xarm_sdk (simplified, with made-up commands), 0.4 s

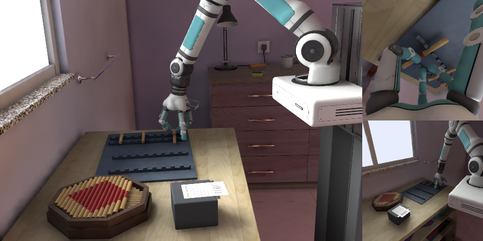R 497 -289 47, 17 -2 -98, 98 -11 18, 23, tips 0 -19 133, 112 -37 129, 11 16 133, -11 15 133, -112 -36 129. Base. Camera 649 1249 588, -11 -94 -31, -99 13 -4
arm.set_servo_cartesian([496.7, -289.0, 46.6, 169.9, 0.2, 83.5])
arm.set_gripper_position(121)
arm.move_thumb(0.0, -19.4, 132.6)
arm.move_index(112.4, -36.8, 129.0)
arm.move_middle(11.1, 15.7, 132.8)
arm.move_ring(-11.2, 15.5, 132.6)
arm.move_little(-112.5, -36.3, 129.5)
base.move(0.0, 0.0, 0.0)

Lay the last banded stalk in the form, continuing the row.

arm.set_servo_cartesian([495.9, -288.1, 33.7, 169.9, 0.2, 83.5])
arm.set_gripper_position(122)
arm.move_thumb(0.0, -18.9, 132.7)
arm.move_index(112.2, -36.8, 129.7)
arm.move_middle(11.7, 15.7, 132.2)
arm.move_ring(-11.3, 15.7, 132.7)
arm.move_little(-112.8, -36.0, 129.9)
